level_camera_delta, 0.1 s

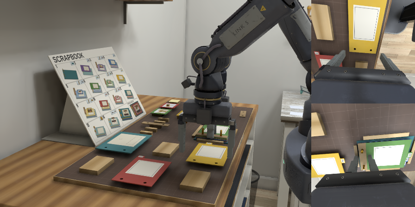R 176 334 1081, 0 100 0, 33 0 94, 30. L 128 314 867, 1 100 0, 94 0 -33, 108. Base. Camera 374, 0 22 97, 100 -1 0

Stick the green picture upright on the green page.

R500495500500500500506 L500500500500500500500 B500500500
